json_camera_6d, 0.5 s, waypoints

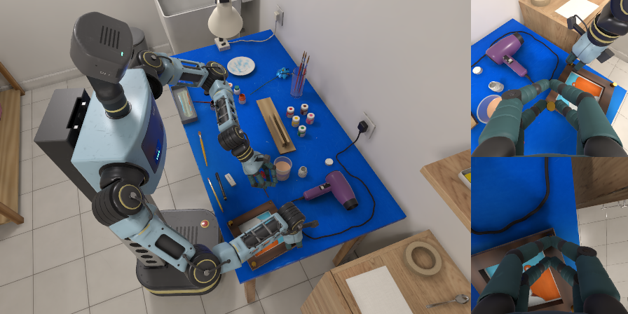R 202 298 1161, 16 53 83, 17 82 -55, 0, tips 18 -3 129, 19 7 131, -19 7 131, -19 -3 131. L 121 89 1136, 61 68 40, -51 73 -46, 0, tips 18 6 131, 19 -7 131, -19 -12 131, -19 16 131. Base. Camera 1185, -5 -56 -83
{"right": {"position": [0.202, 0.298, 1.161], "rotation": [0.973, -0.227, -0.036, 0.170, 0.816, -0.553], "gripper": 0.000, "thumb": [0.018, -0.003, 0.129], "index": [0.019, 0.007, 0.131], "middle": [-0.019, 0.007, 0.131], "ring": [-0.019, -0.003, 0.131]}, "left": {"position": [0.121, 0.089, 1.136], "rotation": [0.605, -0.076, -0.793, -0.511, 0.727, -0.459], "gripper": 0.000, "thumb": [0.018, 0.006, 0.131], "index": [0.019, -0.007, 0.131], "middle": [-0.019, -0.012, 0.131], "ring": [-0.019, 0.016, 0.131]}, "base": [0.000, 0.000, 0.000]}

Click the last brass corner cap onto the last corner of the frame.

{"right": {"position": [0.201, 0.307, 1.175], "rotation": [0.975, -0.219, -0.025, 0.169, 0.816, -0.553], "gripper": 0.000, "thumb": [0.018, 0.014, 0.119], "index": [0.019, -0.024, 0.110], "middle": [-0.019, -0.022, 0.112], "ring": [-0.019, 0.026, 0.110]}, "left": {"position": [0.122, 0.089, 1.136], "rotation": [0.607, -0.075, -0.791, -0.511, 0.726, -0.460], "gripper": 0.000, "thumb": [0.018, 0.005, 0.130], "index": [0.019, -0.004, 0.129], "middle": [-0.019, -0.007, 0.129], "ring": [-0.019, 0.011, 0.129]}, "base": [0.000, 0.000, 0.000]}
